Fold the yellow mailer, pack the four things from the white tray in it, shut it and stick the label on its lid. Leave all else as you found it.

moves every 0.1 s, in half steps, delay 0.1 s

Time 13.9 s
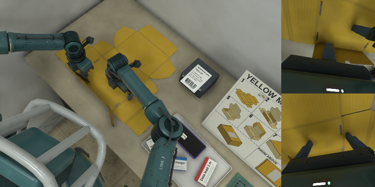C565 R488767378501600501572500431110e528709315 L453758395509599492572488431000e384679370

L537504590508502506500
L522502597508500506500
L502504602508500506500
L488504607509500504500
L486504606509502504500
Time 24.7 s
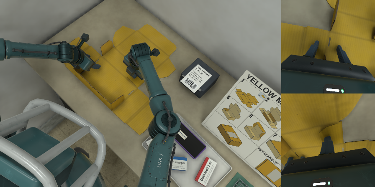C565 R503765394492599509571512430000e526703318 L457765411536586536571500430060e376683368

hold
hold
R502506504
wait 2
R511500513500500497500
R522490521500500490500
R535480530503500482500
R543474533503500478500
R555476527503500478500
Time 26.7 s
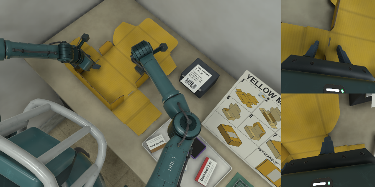C565 R517750391517597518572500430000e540696314 L457765411536586535571499429060e376683368

R458502463502498497500
R456512462502500497500
R456522462501500496500
R458532463501498496500 L499528502
R463540466501498496500 L499520502499498502460
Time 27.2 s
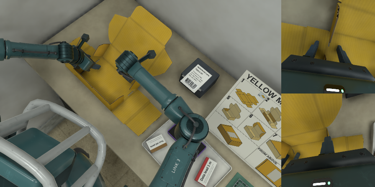C565 R506745381524594526572501430000e544694312 L457765411536586535570500429060e376683368

R474544474500500497500 L499518502499498502460
R486544482 L499520502499498502460
R497540493497500498500 L498520503500498503469
hold
hold
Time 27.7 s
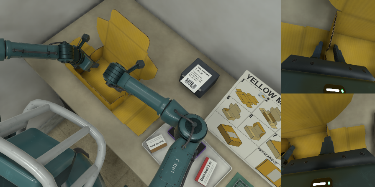C565 R500748375525593528572502431000e544695312 L458765411536586535571500429031e376683368

hold
hold
hold
R508528503
R503528500 L491518509
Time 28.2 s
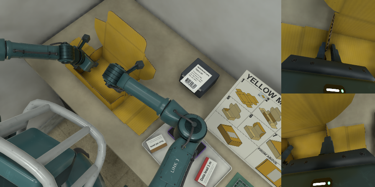C565 R499749374525593528573502431000e544696312 L458765410536586535571499429019e376683368

R501528498 L491514509
R501526498 L491510509
R503524500
L494510505502498501482
hold
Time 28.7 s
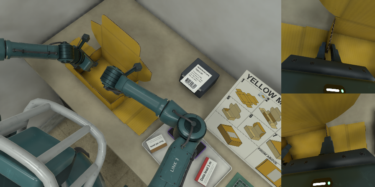C565 R498750373525592528573501431000e544696312 L457765411536586536571500430014e376683368

L498510503499500502500
L498510503
R507520505497502500500
hold
R508516503 L500512500
R511500498 L500522500e508504503
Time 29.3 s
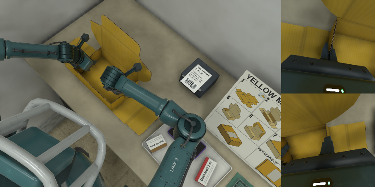C565 R498750373526592528572501431000e543696312 L457765411535586536571500430003e376683368

R520480489 L500532500e509508504
R537466465492500504500e543490474 L500536500e509510501
R554470438484500508500
R567494420478502514500
R567514415473502518500
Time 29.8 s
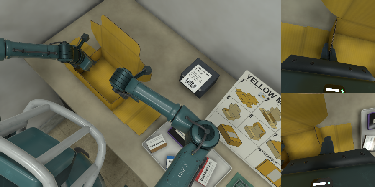C565 R507744363522595522572499431000e552694307 L457765411535586536572500430003e376682368

R563538415472502519500
R557552420472502519500
R548570429474502516500
R539580442476502513500
R525576464485500507500
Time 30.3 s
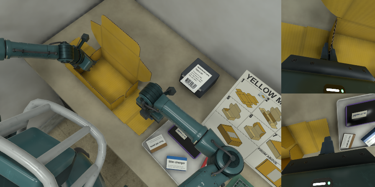C565 R521756342507600499571494430000e568700289 L457765411535586536572500430003e376682368

R513562485495500504500
R506548499
R503538502
R501522506
hold
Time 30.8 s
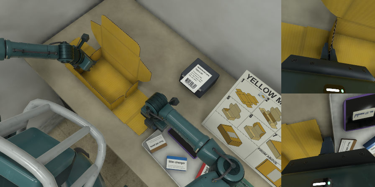C565 R524767338505600496571494430000e570706284 L457765411535586536572500430003e376682368

hold
R497512508
R493510510
R488510516
R483510520
R484510518
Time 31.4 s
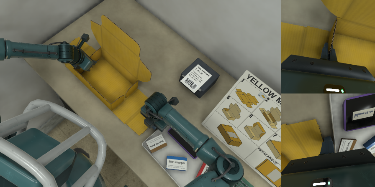C565 R524767338505600495571493430000e570706285 L457765411535586536572500430003e376682368

R488508514
R492494511
R491478513505500506500
R483456520512500514500
R476442527519498521500
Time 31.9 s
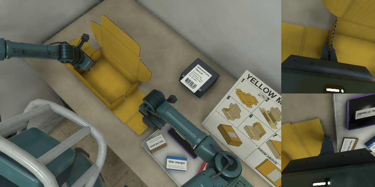C565 R522765340504600496571494430000e570705286 L457765411535586536572500430003e376682368

R466444537523498523500
R460454543526500526500
R454468548526500529500
R456490548526500526514
R475528541529502518506
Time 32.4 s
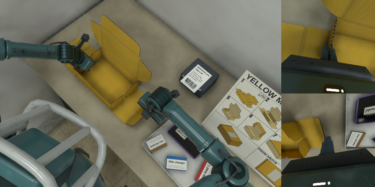C565 R514751348484597517569523432000e572704282 L457765411535586536572500430003e376682368

R499564536532506510507
R517576534534508504500
R518556533532508500510
R512518528526508501500
R502484521522508501511
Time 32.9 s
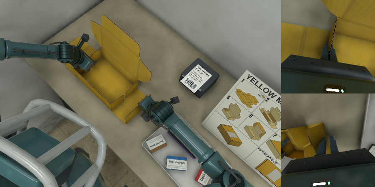C565 R515763355480588543564545438019e574713273 L457765411535586536572500430003e376682368

R493462524516508499500
R480458528508506496511
R472460536
R466468542501502498509
R463478545
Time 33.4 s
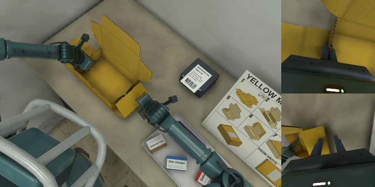C565 R511754360483584552562550440043e571712279 L457765412535586536572500431003e376682368

R459490547500502500506
R457498550
R457502550498500499505
R461506548498502496500
R466508542497502493508
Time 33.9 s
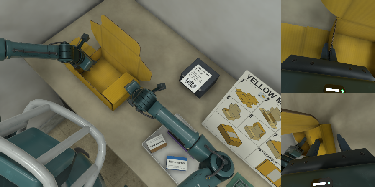C565 R500750371483583553562551440058e562712292 L457765412535586536572500431003e376682368

R471508534496502495500
R480510525495500497500
R490508515497500498500
hold
hold
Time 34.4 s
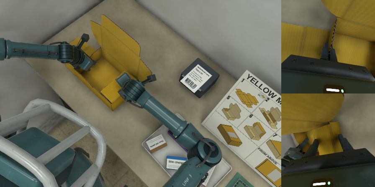C565 R495752377487585551563547439066e557711298 L457765412535586536572500430003e376682368

hold
R504522505496502482503
R508540506489506463479
R512540501484508450500
R513530495483508444464
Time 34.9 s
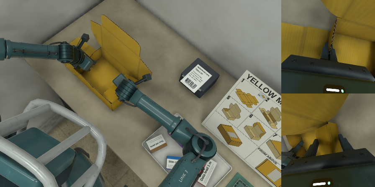C565 R495756377502588548568534435061e553710302 L457765412535586536572500430003e376682368

R516522492485506445500
R517518490488504452465
R517510490489500463500
R517504490492500473470
R515500493496500485500
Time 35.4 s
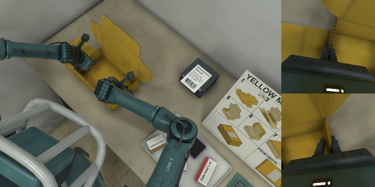C565 R498760374539583539573497431019e539705312 L457765411535586536572500430003e376682368

R508500499
R506502502496502495500
R506502502
hold
R505502503
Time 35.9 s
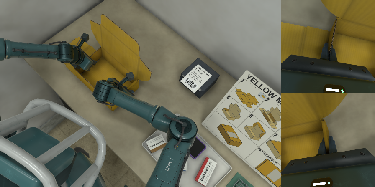C565 R499759374542582539572496431008e539704313 L457765411536586535571498430003e376682368

hold
hold
hold
R503516502496500495506 L497522500502502504518
R503530502 L499508502
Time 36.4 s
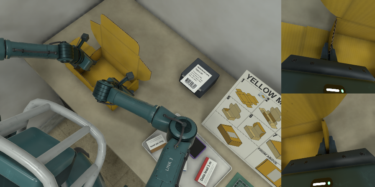C565 R499759374542582539572496431009e539705313 L457765411536586536571499430003e376682368

R503536502 L499492502
R503542502 L500472500
R503550502 L499442504500500500500
R503556502492500497508 L499426509499500502500e487466491
R503550500 L491428513494498508500e497458493
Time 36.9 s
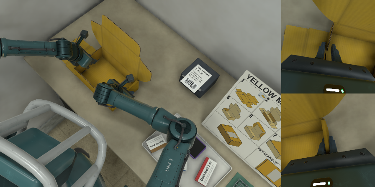C565 R499762374542582539572496431011e539706312 L457754411535587536571500430021e373678366

R503542502 L481440516488498516480e505464496
R503536502 L469460522481498523500e516472502
L461478527478498528500
R503536502 L456500530476498530500
R503538502497500493515 L457518526476498530500
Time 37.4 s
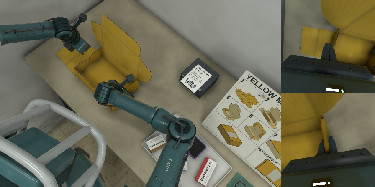C565 R499763374541582539572496431010e539706312 L450744415519595524572503431000e376672366

L467540516476496530500
R503536502499500494497 L480552503478496528500
R505532503 L491552499482498522500
R505532503500502493500 L495544497490498515500
L498526499495500507500
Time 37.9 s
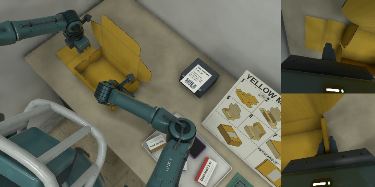C565 R499763373540584537573495432012e539706312 L443754417497600506572506431000e388675371

R504534505503502492505 L500512503
R504532505
hold
R505530503
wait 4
L501506506
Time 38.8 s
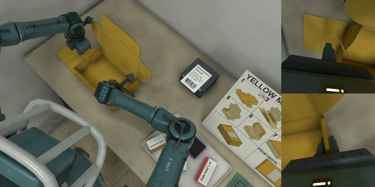C565 R499763373540584537573495432017e539706312 L443755416495600505572507431000e390676371

hold
L501506506
hold
hold
R505522503503502492492
R505514503
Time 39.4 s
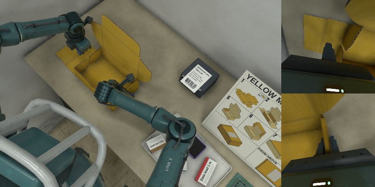C565 R499763373540584537573495432017e539706312 L443756417495600505572507431000e390676371

R504510505
R507506505
R516504494e503508495
R528506481
R542506466
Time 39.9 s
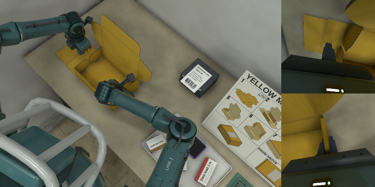C565 R501763373541583537573495431011e541707311 L443756417495600505572507431000e390676371

R551508455
R556508452
R557508450
R557508450
R557508450 L500506500
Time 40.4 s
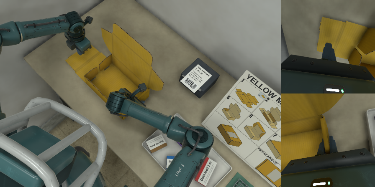C565 R513763362541583538572495431010e555705302 L443756417495600505572507431000e390676371

R548508460 L502522501
R535510471 L503540502500502500500
R522514483 L503546502e518516506
R510520493 L503542502e517514504
R505526496 L503536500
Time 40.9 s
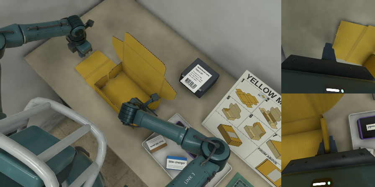C565 R521763354541583537572495431010e562704296 L444764417495600505571507430000e393679372

R505532496 L500532500
L500520500
hold
hold
R504528501 L509512509499502502500
